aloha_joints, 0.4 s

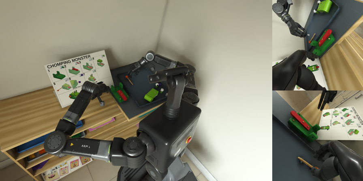R joints 95 61 -76 94 103 -63 -48, 568 -272 889, 25 -8 -97, 30 95 0, 25, tips 15 27 124, 24 67 125, 6 67 125, -11 40 66, -22 39 59. L joints 89 42 -68 108 82 -61 -35, 539 71 902, 47 0 -88, 0 100 0, 96, tips 15 12 123, 24 -106 124, 6 -106 125, -10 -40 66, -21 -39 60. Torso joints 172. Base. Camera -86 457 1663, 46 -56 -69, -69 -71 12
[1.555, 0.735, -1.187, 1.890, 1.423, -1.069, -0.606, 1.00, 0.015, 0.012, 0.123, 0.024, -0.106, 0.124, 0.006, -0.106, 0.125, -0.010, -0.040, 0.066, -0.021, -0.039, 0.060, 1.661, 1.066, -1.319, 1.634, 1.798, -1.102, -0.834, 0.26, 0.015, 0.027, 0.124, 0.024, 0.067, 0.125, 0.006, 0.067, 0.125, -0.011, 0.040, 0.066, -0.022, 0.039, 0.059, 0.172, 0.000, 0.000, 0.000]

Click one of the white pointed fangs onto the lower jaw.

[1.558, 0.735, -1.186, 1.890, 1.424, -1.071, -0.605, 1.00, 0.015, 0.012, 0.123, 0.024, -0.105, 0.125, 0.006, -0.106, 0.125, -0.010, -0.040, 0.066, -0.021, -0.039, 0.060, 1.635, 1.146, -1.286, 1.452, 1.805, -1.039, -1.095, 0.27, 0.014, 0.026, 0.124, 0.024, 0.066, 0.125, 0.006, 0.067, 0.125, -0.009, 0.040, 0.066, -0.021, 0.039, 0.058, 0.171, 0.000, 0.000, 0.000]
